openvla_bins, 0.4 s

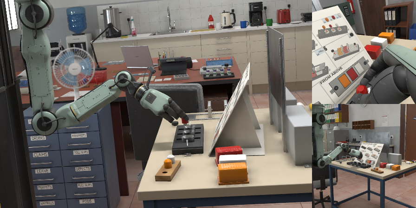R 102 47 1952, 76 57 31, 27 16 -95, 8, tips 19 38 148, 21 75 149, 8 54 76, -13 51 67. Base. Camera 557, -9 -98 -20

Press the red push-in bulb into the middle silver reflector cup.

137 143 159 128 128 128 0 128 128 128 128 128 128 128 128 128 128 128 128 128 128 128
